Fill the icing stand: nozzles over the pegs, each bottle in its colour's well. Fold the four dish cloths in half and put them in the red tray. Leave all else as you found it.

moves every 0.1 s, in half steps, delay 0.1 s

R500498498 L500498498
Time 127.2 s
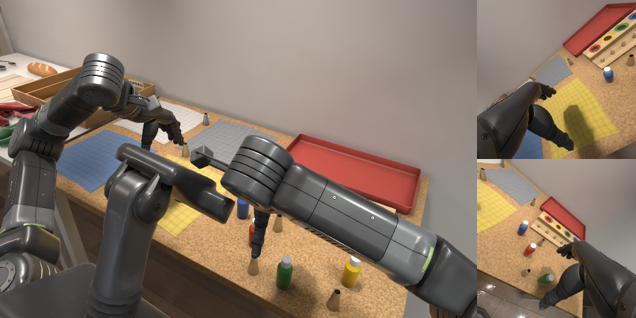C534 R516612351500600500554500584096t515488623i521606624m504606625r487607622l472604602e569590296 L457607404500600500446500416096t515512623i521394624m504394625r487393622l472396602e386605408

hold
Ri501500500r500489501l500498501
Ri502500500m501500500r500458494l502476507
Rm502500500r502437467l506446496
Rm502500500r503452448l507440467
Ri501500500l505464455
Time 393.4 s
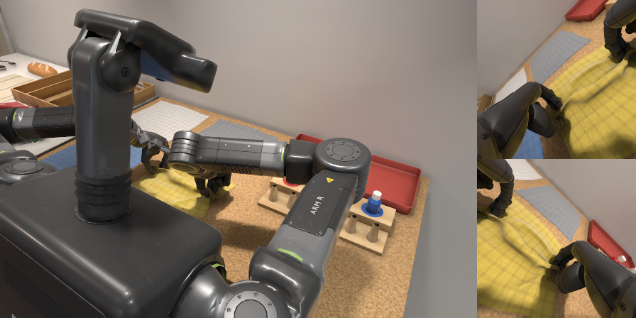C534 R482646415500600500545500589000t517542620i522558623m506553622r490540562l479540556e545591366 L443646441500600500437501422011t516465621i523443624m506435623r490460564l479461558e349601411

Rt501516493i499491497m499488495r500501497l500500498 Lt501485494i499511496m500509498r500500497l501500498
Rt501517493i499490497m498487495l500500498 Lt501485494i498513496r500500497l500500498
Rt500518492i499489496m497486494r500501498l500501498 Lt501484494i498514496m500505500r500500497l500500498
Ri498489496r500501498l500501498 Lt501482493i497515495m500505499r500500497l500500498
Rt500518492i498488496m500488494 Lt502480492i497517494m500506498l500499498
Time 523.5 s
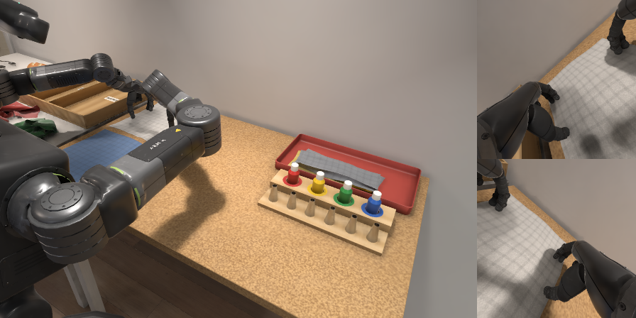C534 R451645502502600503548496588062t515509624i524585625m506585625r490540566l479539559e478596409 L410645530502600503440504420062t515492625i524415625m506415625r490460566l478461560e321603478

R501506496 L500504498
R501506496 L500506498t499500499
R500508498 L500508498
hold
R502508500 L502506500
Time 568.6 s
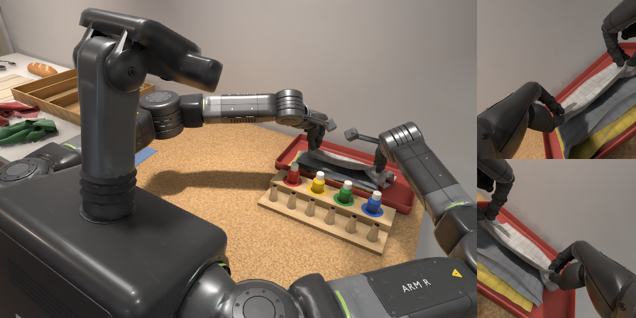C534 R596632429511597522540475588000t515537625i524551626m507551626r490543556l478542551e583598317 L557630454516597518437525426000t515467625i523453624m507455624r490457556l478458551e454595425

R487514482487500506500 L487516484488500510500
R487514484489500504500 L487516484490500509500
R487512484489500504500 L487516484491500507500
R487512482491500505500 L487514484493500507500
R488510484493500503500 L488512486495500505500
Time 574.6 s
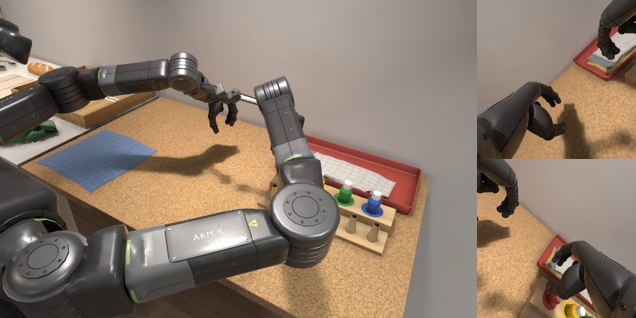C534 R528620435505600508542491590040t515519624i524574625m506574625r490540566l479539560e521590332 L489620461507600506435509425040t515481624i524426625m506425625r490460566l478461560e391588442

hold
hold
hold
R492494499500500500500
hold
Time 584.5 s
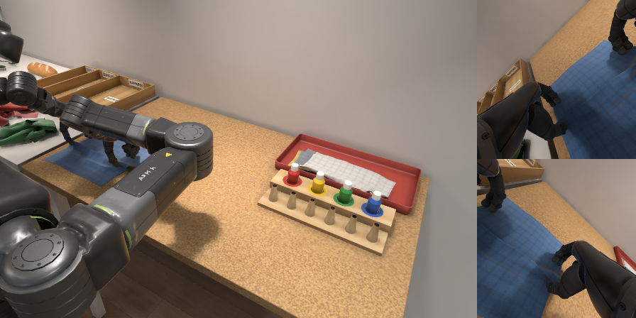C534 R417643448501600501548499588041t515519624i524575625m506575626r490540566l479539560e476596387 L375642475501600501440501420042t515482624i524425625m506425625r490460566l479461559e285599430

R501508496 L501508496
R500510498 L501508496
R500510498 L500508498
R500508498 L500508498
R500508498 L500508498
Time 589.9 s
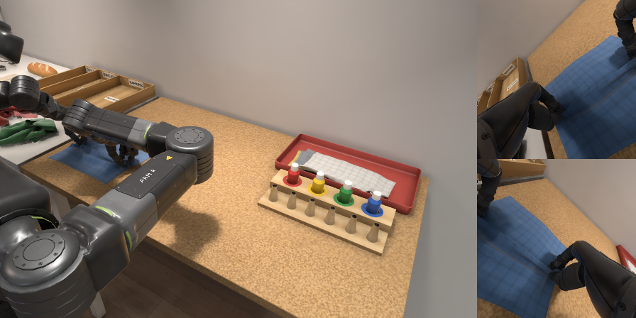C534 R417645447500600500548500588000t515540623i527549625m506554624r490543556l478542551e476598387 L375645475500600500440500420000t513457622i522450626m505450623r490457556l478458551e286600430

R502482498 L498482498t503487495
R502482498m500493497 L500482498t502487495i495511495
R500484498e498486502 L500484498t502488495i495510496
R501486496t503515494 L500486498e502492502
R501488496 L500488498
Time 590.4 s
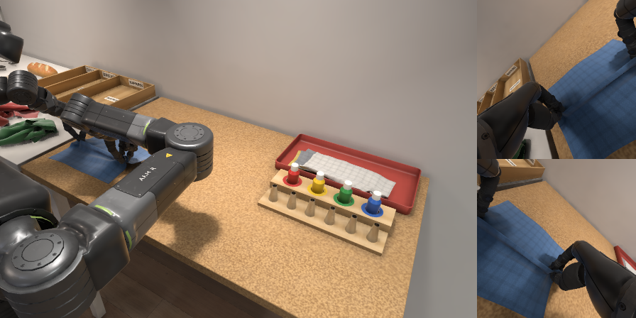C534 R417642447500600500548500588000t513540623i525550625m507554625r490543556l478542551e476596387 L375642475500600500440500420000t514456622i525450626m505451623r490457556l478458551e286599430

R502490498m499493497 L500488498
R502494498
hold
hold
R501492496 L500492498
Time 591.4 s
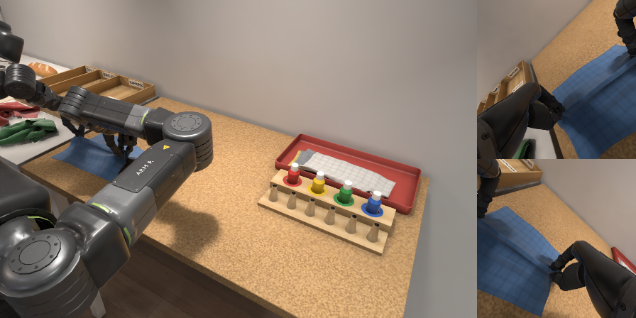C534 R417637448501600501548499588000t513539623i524549625m506554625r490543556l478542551e475590387 L375637475501600500440501420000t515456622i525451625m505451623r490457556l478458551e286598430

R500474498502500498500 L498472498502500498500
R501472496504500499500 L500470498504500499500
R500468498504500499500 L500468498505500497500
R502466498504500499500e497468495 L500466498
R502464498504500499500e495456493 L500464498504500499500
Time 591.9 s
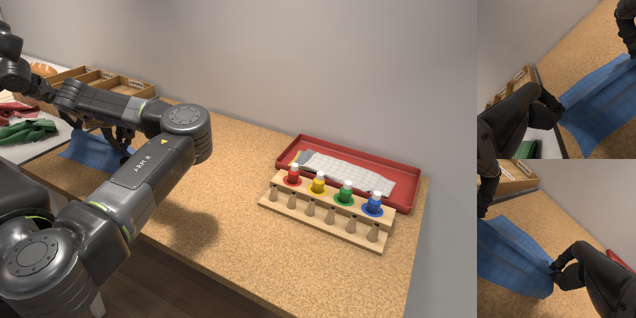C534 R417631448502600504548496588000t513539623i524549625m506554625r490543556l478542551e475585387 L375631475503600503440504420000t515456622i525451625m505451623r490457556l478458551e285597430

R502462498505500497500e493454493 L500462498505500497500
R502462500505500497500 L502462500505500497500
R504462503505500497500 L504462503505500497500
R505462505504500499500 L505462505
R507462505504500499500 L505462507505500497500
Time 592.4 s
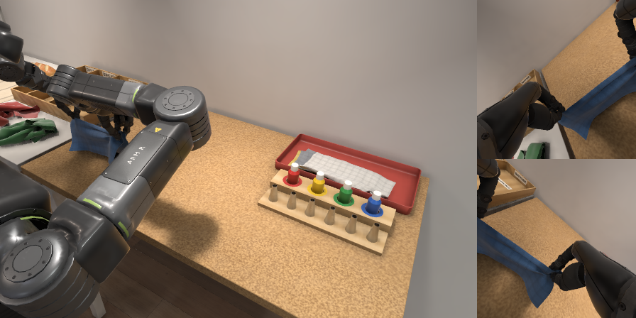C534 R418622449504600507548491587000t513539623i524549625m506554625r490543556l478542551e474576385 L376621476505600507440508420000t515456622i525451625m505451623r490457556l478458551e286596430

R509464508505500497500e497472491 L507464507505500497500
R511466510505500497500e492458488 L509466510505500497500
R510468512504500499500e493468491 L508466512
R510470512504500499500e497480493 L508470512504500499500
R510474512504500499500 L510474512504500499500
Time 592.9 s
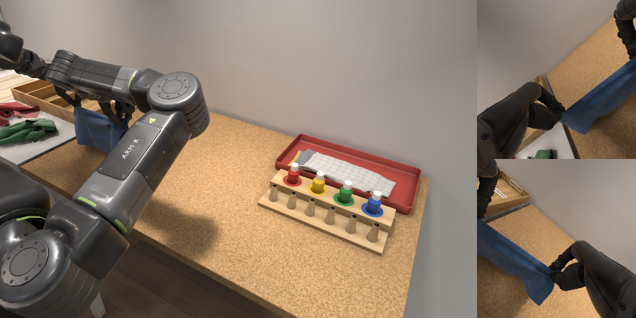C534 R420613452506599511548487587000t513539623i524549625m506554625r490543556l478542551e473569383 L377613479508599510441512420000t515456622i525451625m505451623r490457556l478458551e288594432

R510476512504500499500 L510476512505500497500
R511476510504500499500 L508476512
R509478508504500499500 L507478509502500498500
R507482507 L507480507502500498500
R507484507502500498500 L507484507
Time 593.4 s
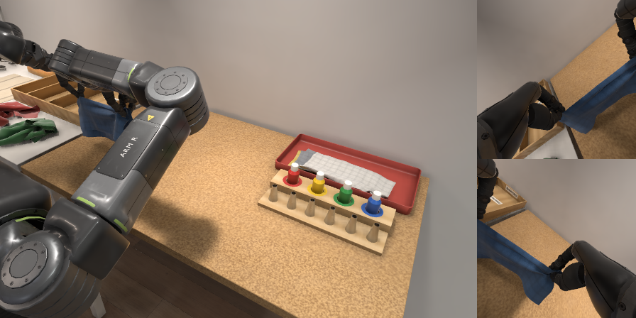C534 R422607455508599514548484587000t513539623i524549625m506554625r490543556l478542551e473567382 L380607482510599512441516421000t515456622i525451625m505451623r490457556l478458551e291593435

R507486507 L507486507502500498500
R505488505 L505488505
R504492501 L504490503
hold
hold
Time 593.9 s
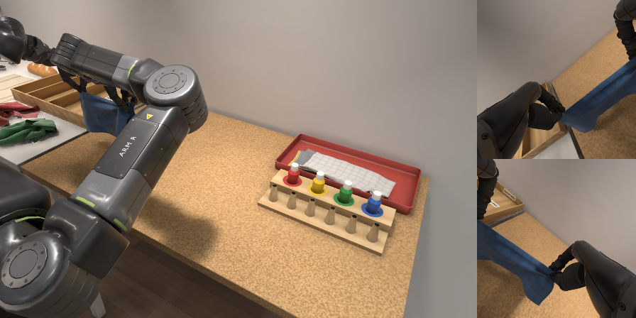C534 R423605458508599515547483586000t513539623i524549625m506554625r490543556l478542551e472566382 L381604485511599513441517421000t515456622i525451625m505451623r490457556l478458551e293593437

hold
hold
hold
hold
hold
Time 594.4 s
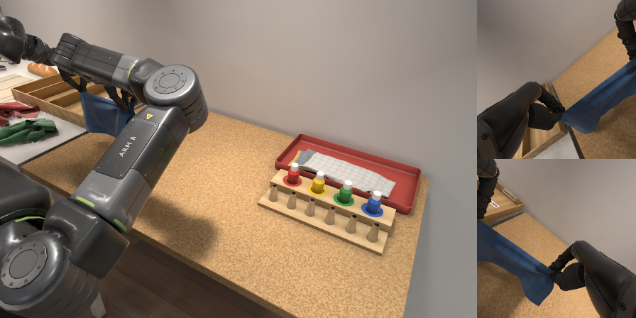C534 R423605458508599515547483586000t513539623i524549625m506554625r490543556l478542551e472566382 L381604485511599514441517421000t515456622i525451625m505451623r490457556l478458551e293593437

hold
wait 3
B500499500
B502492500
B506481500
L507496495 B509469500
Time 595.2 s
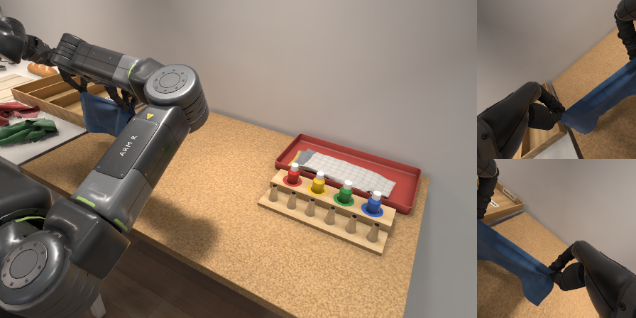C534 R424605457509599515547483586000t513539623i524549625m506554625r490543556l478542551e474566381 L382604484511598513441517421000t515456622i525451625m505451623r490457556l478458551e294593436

B512458500
B514450500
B516444500
B517441500
B518439500
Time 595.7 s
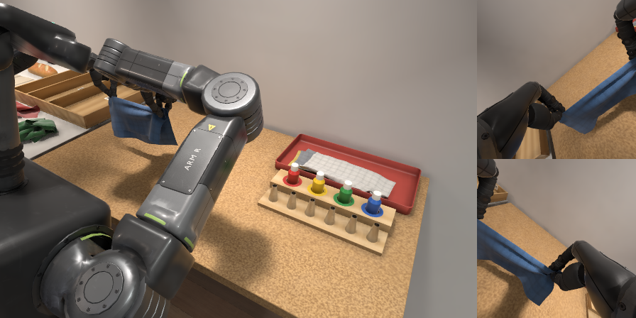C534 R452605449508599515547483586000t513539623i524549625m506554625r490543556l478542551e498566374 L409604476511599514441517421000t515456622i525451625m505451623r490457556l478458551e318593430

B518440499
B516444499
B514451500
B512459500
B509469500
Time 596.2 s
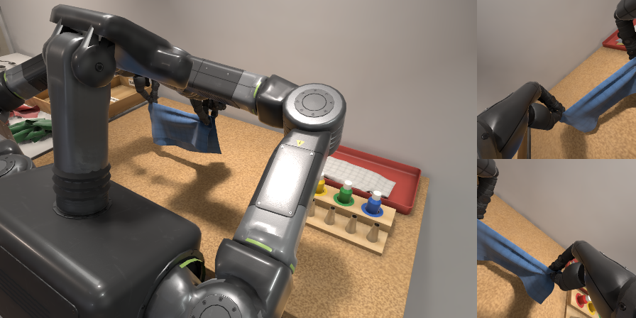C534 R482605440508599515548483586000t513539623i524549625m506554625r490543556l478542551e528566365 L440604467510599514441517421000t515456622i525451625m505451623r490457556l478458551e349593420

B506479500
B503491500
hold
hold
hold
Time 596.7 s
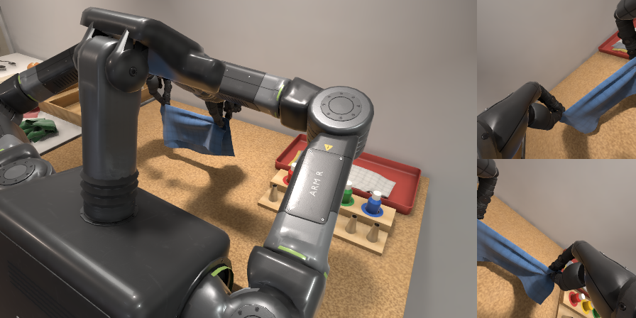C534 R489605438508599515548483586000t513539623i524549625m506554625r490543556l478542551e538566362 L447604465511599513441517421000t515456622i525451625m505451623r490457556l478458551e359593417

hold
hold
hold
hold
hold
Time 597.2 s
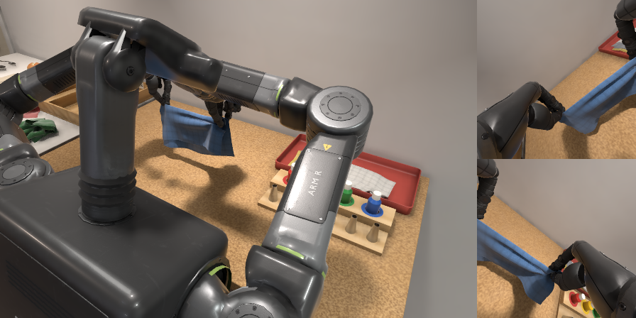C534 R489605438508599515548483586000t513539623i524549625m506554625r490543556l478542551e538566362 L447604465511599513441517421000t515456622i525451625m505451623r490457556l478458551e359593418

hold
hold
hold
hold
hold
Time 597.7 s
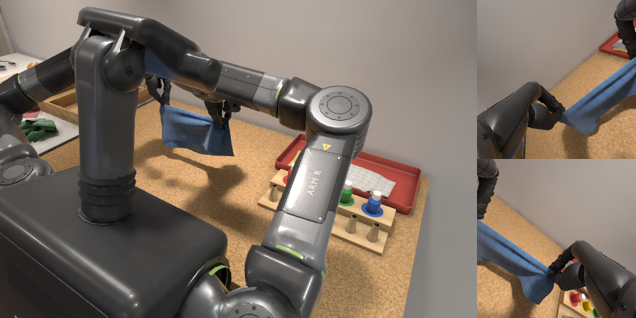C534 R489605438508599515548483586000t513539623i524549625m506554625r490543556l478542551e538566362 L447604465511599513441517421000t515456622i525451625m505451623r490457556l478458551e359593417

hold
hold
hold
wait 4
R506498501 L506496501
R512498504 L512496504
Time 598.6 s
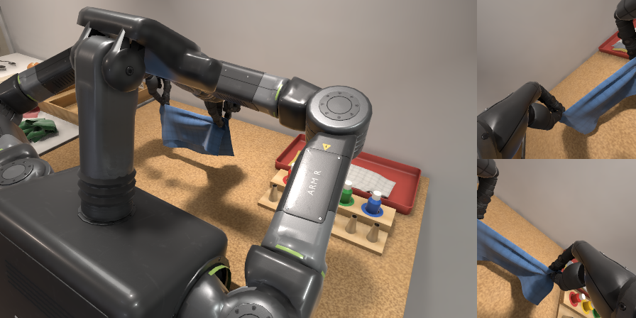C534 R489605438508599515548483586000t513539623i524549625m506554625r490543556l478542551e538566362 L447604465511599513441517421000t515456622i525451625m505451623r490457556l478458551e359593417

R519498507 L517498507
R521496508502500500500 L521498510
R523496510 L522496512502500498500
R524496512502500498500 L524496512
R530496515 L528496515502500498500
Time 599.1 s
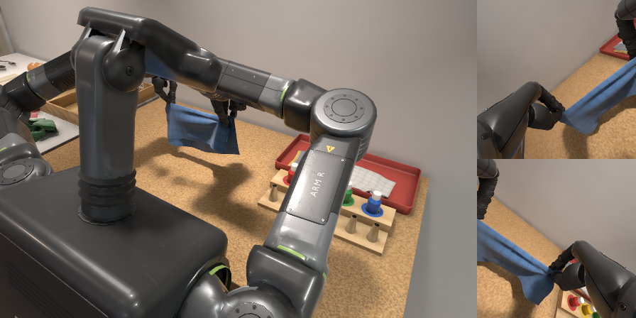C534 R493604441508598516548482586000t513539623i524549625m506554625r490543556l478542551e540567362 L451604468511598514441518421000t515456622i525451625m505451623r490457556l478458551e363592420

R534496518502500498500 L534496518502500498500
R537496520 L537496520504500499500
R539496521504500499500 L539496523
R543496523504500499500 L541496523502500498500
R546498526504500499500e511504496 L544496526503500496500
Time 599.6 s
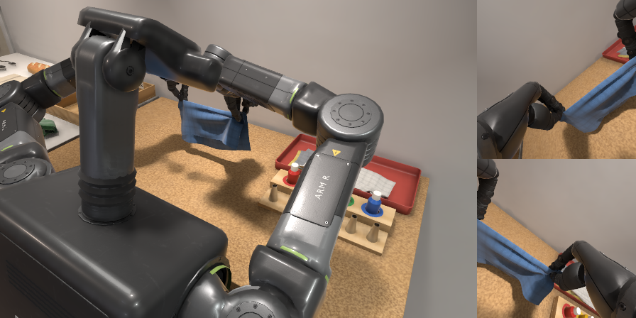C534 R502604446510598517547480586000t513539623i524549625m506554625r490543556l478542551e543569361 L460604474512598516441520421000t515456622i525451625m505451623r490457556l478458551e370592425

R550496529504500499500 L548496528505500497500
R552494529505500497500 L552496529
R556496528 L556496530504500499500e549492520
R560496528504500499500 L560496528505500497500
R563496525504500499500 L561494526507500497500
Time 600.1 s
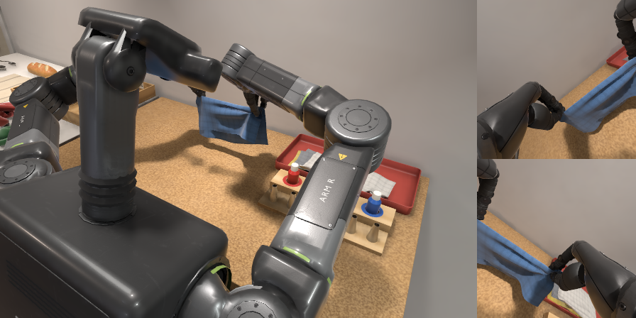C534 R515604454511597520547477585000t513539623i524549625m506554625r490543556l478542551e546571360 L473604482514597518442522422000t515456622i525451625m505451623r490457556l478458551e382591431

R565496523505500497500 L563496523505500497500
R566496519507500497500 L564496519505500497500
R568496515e518508491 L566496515505500497500
R567496509504500499500e520508487 L567496509507500497500
R570496504505500497500e523508486 L568496505
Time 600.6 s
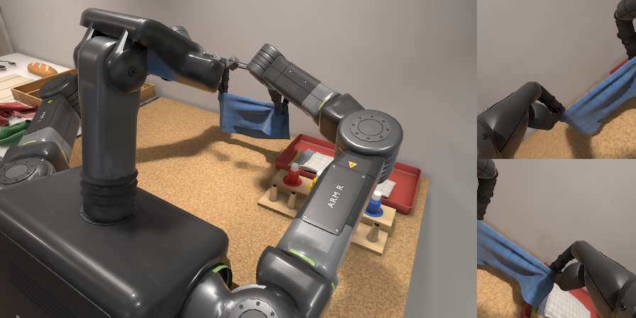C534 R532604461513596523547473584000t513539623i524549625m506554625r490543556l478542551e551574358 L490603488516596521442526423000t515456622i525451625m505451623r490457556l478458551e397590435

R569498499507500497500e527512484 L569498501505498497500
R569498497507500497500e527510482 L569496497505498495500
R570498493 L568498493505500497500
R569496489504500499500 L569498489505500497500
R569496485505500497500 L569496485507500497500
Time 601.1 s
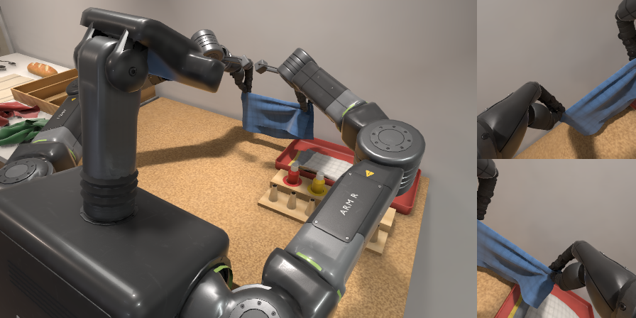C534 R550604462515595527546469583000t513539623i524549625m506554625r490543556l478542551e558576353 L508604489519595524443531424000t515456622i525451625m505451623r490457556l478458551e412589436

R568498481505500497500 L568498483507500497500
R568498481505500497500 L568498483505500497500e558494491
R568500483506500499500 L566498483505500497500e559492489
R568498483504500499500 L566496483505500497500
R568498481504500499500e522508475 L566498483505500497500
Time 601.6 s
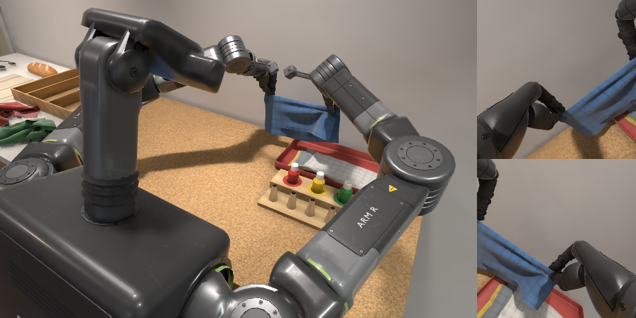C534 R567604459517594531545465582000t513539623i524549625m506554625r490543556l478542551e566579346 L525604486521594528444535425000t515456622i525451625m505451623r490457556l478458551e427588435

R566498481505500497500e520506477 L566500483505500497500
R562500482505500497500e518510479 L564500480505500497500
R559502484e515516482 L562502480t502491496
R558504483504500499500e515512482 L558502481503500496500
R553504484e513510484 L553504484505500497500i498503498
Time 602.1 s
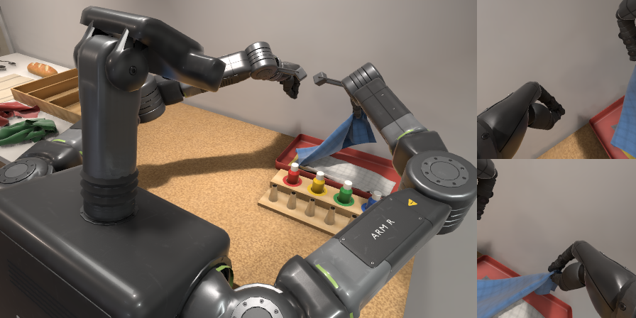C534 R583604455519592534544462581000t513539623i524549625m506554625r490543556l478542551e571581340 L541604482523592531445538426000t514454622i523455624m505450624r490457556l478458551e443587430

R549502484504500499500 L549502484i498503498
R543502483503500496500 L543504485504500499500i498503498
R541504485503500496500 L539504484503500496500t502494498i499502499m500503498r500499499l500499499
R537506486502500498500 L535506486503500496500t501503501i501497501m500499501r500499498
R533506487502500498500 L531506487t500504501i501496501m500498501r500500501l500500501
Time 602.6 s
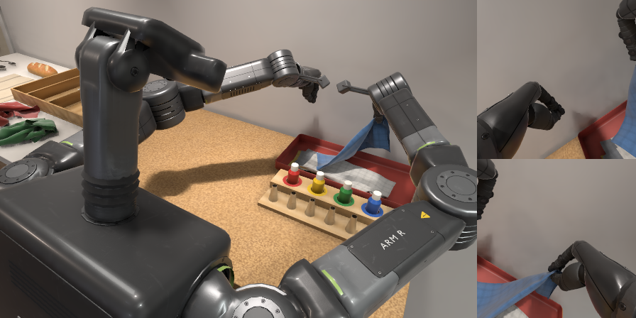C534 R598606451520591536544458580000t513539623i524549625m506554625r490543556l478542551e575583335 L556606478525591533446541427000t514454622i523455624m505450624r490457556l478458551e455587423

R526504488 L526506488502500498500i502496501r500501503l501501503
R522504489502500498500 L524504488502500498500t500503500r500502504l501502503
R518504489 L520504489t500503500l501501502
R516504490 L516504490502500498500r500501502l500501502
R513504492 L511504494m500499500
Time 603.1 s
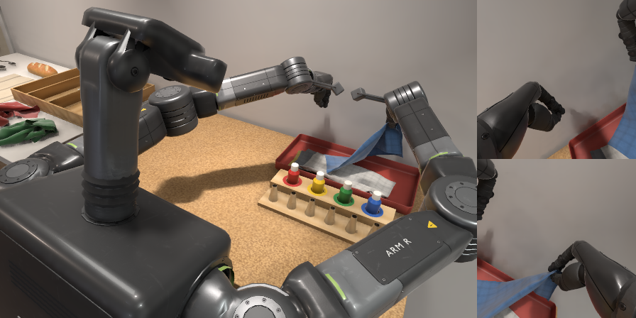C534 R605608448521590538543457579000t513539623i524549625m506554625r490543556l478542551e577586332 L563608475526590534446543428000t513456622i524454624m505448625r490458559l479459553e463588418

R509502495 L507502495
Li502495502
R498496498502500500500 L499498496t501502501m500501500
hold
Lt501498499i500500499m500502499r500500501
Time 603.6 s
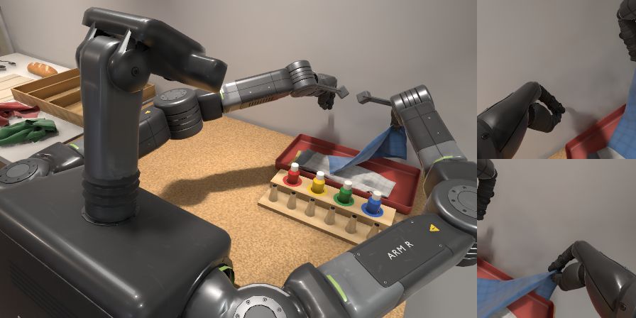C534 R608609447521590538543456579000t513539623i524549625m506554625r490543556l478542551e577587331 L566609474526590535446544428000t513458622i525451625m505447625r490459560l478460555e465589416

Lt501491497i498505498m500505498r499500500
Lt502487495i497506497m500507496r500499498l500499498
L494496499t501492498i498504499m500505498l501499498
R494496499 L492496499t500502501i500499500m501500500r500499497l501499498
Lt500503501i500499500m500499500
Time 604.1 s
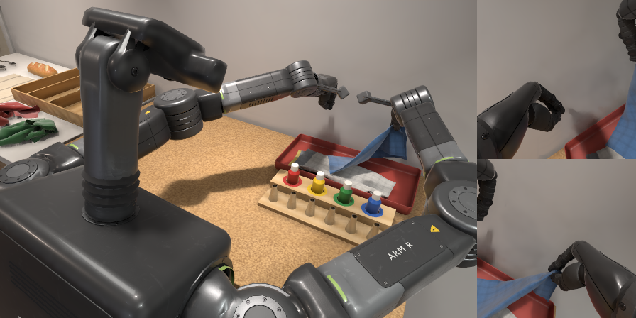C534 R609609447521590539543456579000t513539623i524549625m506554625r490543556l478542551e578587331 L567609474526590535446544428000t514455621i524452625m505449624r490458559l478459553e465589416

Lr499500500l500500501
Lm500501500r500501502
Li500501500l500501502
hold
R494496499 L492498499t500502501i500499500m500499500r500500501
R492492499 L490498498t500511502i501490502m500490501r500500502l501501502
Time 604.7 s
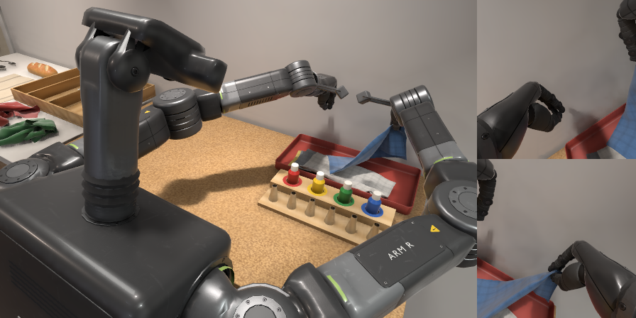C534 R608609447521590539543456579000t513539623i524549625m506554625r490543556l478542551e578587331 L566609474526590535446544428000t514458622i525451625m506448625r490459559l478460554e465589416

R488486498498500500500 L488500500t499521502i502480502m500479502l501502503
R486484500 L488500500498500502500t500521501i500476501m500484500r500500502l501501503
R482482499498500502500 L486500500i498486499m500487499r500500502l500501502
R482480499498500502500 L486498498498500502500t501506500i498492499r500500502l500500502
R480478497496500501500 L484498499498500502500i499497499r500500502
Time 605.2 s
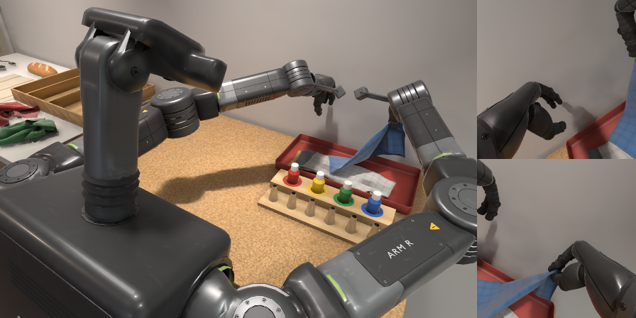C534 R606606447520590538543457579000t513539623i524549625m506554625r490543556l478542551e577585331 L564609475525590534446543427038t513481624i525427627m506428626r490459563l479461558e463589418

R478476498496500501500 L482500501495500503500r500500502
R476472498496500501500 L480500501495500503500t501500500l500500501
R476470498495500503500e490480513 L480500499495500503500r500501501
R474470498493500503500e488478514 L478502498495500503500r500501501
R474468498493500503500e486476512 L478502498495500503500
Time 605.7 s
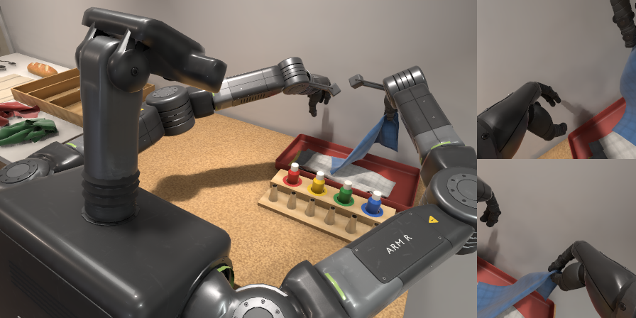C534 R601601447519592534544461581000t513539623i524549625m506554625r490543556l478542551e576581333 L560610475523592531445539426043t515483624i524424626m506424625r490459565l478461559e460589420

R472468497495500503500e488482512 L476504498495500503500
R472468497495500503500 L476506498495500503500
R472470499495500503500 L476508498493500503500
R474468500494500501500 L478508496493500503500
R474468498494500501500 L481508495495500503500e489498506
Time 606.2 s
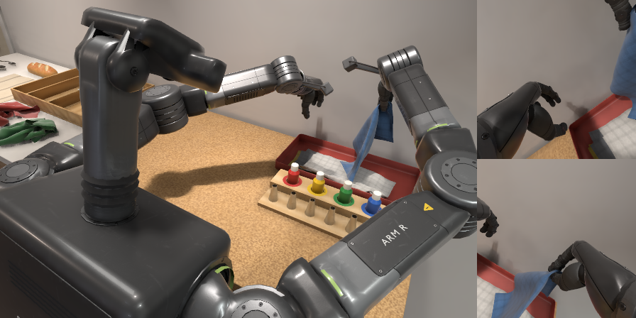C534 R595593446516594530545466582000t513539623i524549625m506554625r490543556l478542551e573576335 L555612474520594527444534425043t515483624i524424626m506424625r490460566l478461560e455590423

R474470498495500503500 L483508493495500503500
R476470498495500503500 L485506493495500503500
R478474498496500501500 L487510494495500503500
R478478498496500501500 L489510494
R482478497496500501500 L489508494497500504500
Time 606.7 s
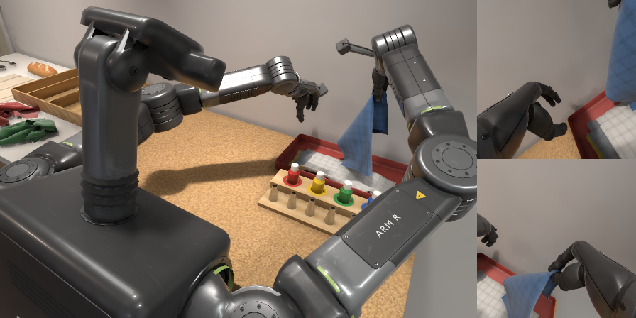C534 R589586446514596525546471584000t513539623i524549625m506554625r490543556l478542551e570572338 L551614473517596523443529423043t515483624i524424626m506424625r490460566l478461560e452590425

R482480497 L491506494497500504500
R486482498498500502500 L491504494498500502500
R488486498 L493504495498500500500
R490488498 L492504497498500500500
R490492498 L494502497
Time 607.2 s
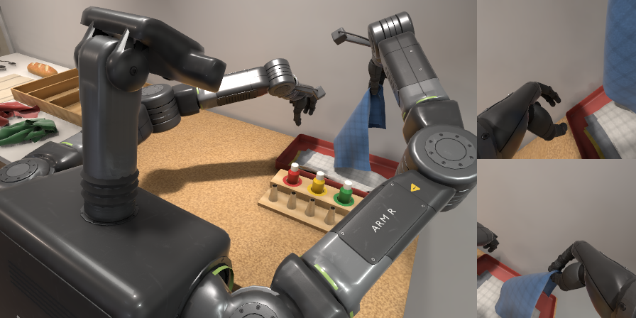C534 R586582446513597523546474585000t513539623i524549625m506554625r490543556l478542551e567569339 L550617472516596521443527423043t515483624i524424626m506424625r490460566l478461560e451591426

hold
hold
hold
hold
hold
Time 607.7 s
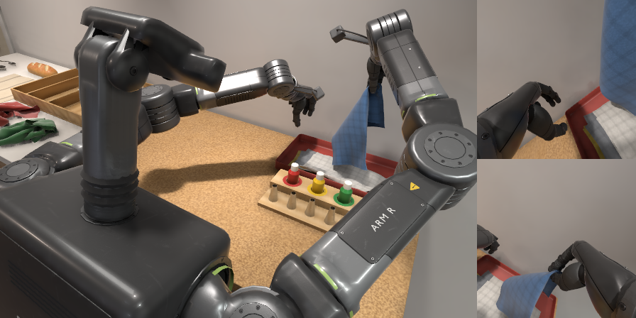C534 R585582446513597523546474585000t513539623i524549625m506554625r490543556l478542551e567569339 L549617472516597521442526422043t515483624i524424626m506424625r490460566l478461560e450591426

L498498498
hold
hold
hold
hold
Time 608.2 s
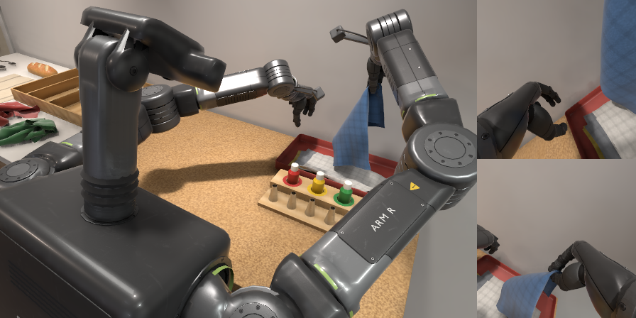C534 R585582446513597523546474585000t513539623i524549625m506554625r490543556l478542551e567569339 L549618472516597521442526422043t515483624i524424626m506424625r490460566l478461560e451591426

hold
hold
hold
hold
hold
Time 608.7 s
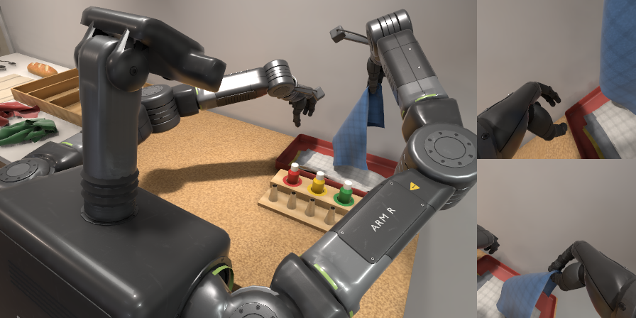C534 R585582446513597523546474585000t513539623i524549625m506554625r490543556l478542551e567569339 L549618472516597521442526422043t515483624i524424626m506424625r490460566l478461560e451591426

hold
hold
hold
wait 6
B500505500
B500518500
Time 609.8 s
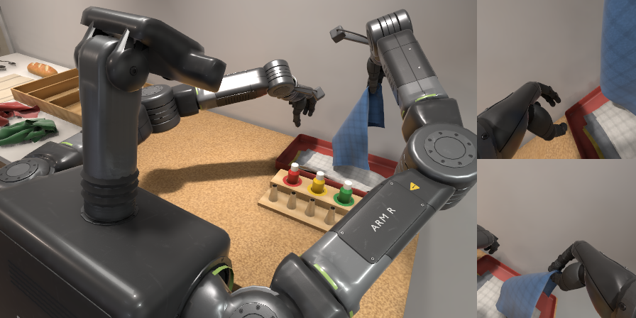C534 R585582446513597523546474585000t513539623i524549625m506554625r490543556l478542551e567569339 L549618472516597521442526422043t515483624i524424626m506424625r490460566l478461560e451591426

L494496501 B500533500
B500545500
B501553501
B501556501
B500555501
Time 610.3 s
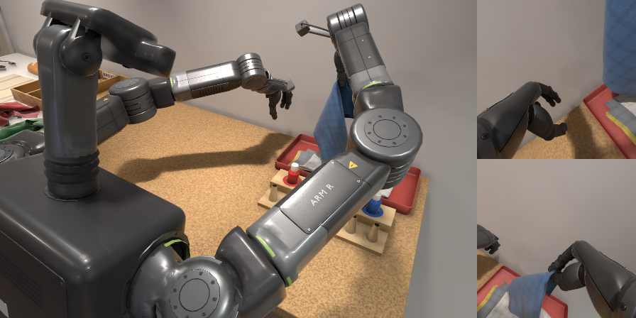C534 R565581458513596523546474585000t513539623i524549625m506554625r490543556l478542551e551569350 L530617484516597521443526422043t515483624i524424626m506424625r490460566l478461560e434591437

B500547500
R501496494 B500535500
B500520500
R507500493500500502500
hold
